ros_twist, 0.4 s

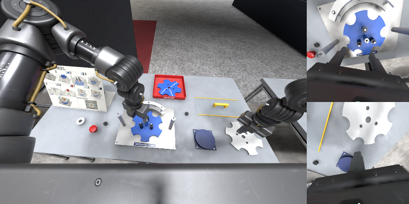R 311 -452 118, 0 0 -100, -77 -64 0, 0. L 370 79 159, 0 0 -100, -49 -87 0, 70. Base. Head 0 54. Camera 124 1 639, 58 0 -81, 0 -100 0

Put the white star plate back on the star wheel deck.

right_twist: {linear: {x: 0.000, y: 0.000, z: 0.001}, angular: {x: 0.00, y: 0.00, z: 0.00}}
right_gripper: {position: 0.040}
left_twist: {linear: {x: 0.001, y: 0.000, z: 0.001}, angular: {x: 0.00, y: 0.00, z: 0.00}}
left_gripper: {position: 0.070}
cmd_vel: {linear: {x: 0.000, y: 0.000}, angular: {z: 0.000}}
head: {pan: 0.00, tilt: 0.00}
